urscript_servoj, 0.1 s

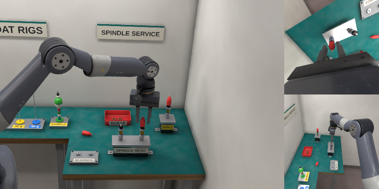R joints -5 55 45 0 80 121, 664 54 164, -1 0 -100, -90 43 1, 32. Torso joints 490. Base. Camera 186 -1042 921, 34 81 -48, 93 -36 6
servoj([-0.0889, 0.9621, 0.7885, -0.0015, 1.4001, 2.1069])
rq_move(181)
set_torso([0.490])
set_base([0.000, 0.000, 0.0000])

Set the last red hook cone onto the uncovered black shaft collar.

servoj([-0.0896, 0.9410, 0.7424, -0.0014, 1.4680, 2.1071])
set_base([0.000, 0.000, 0.0001])
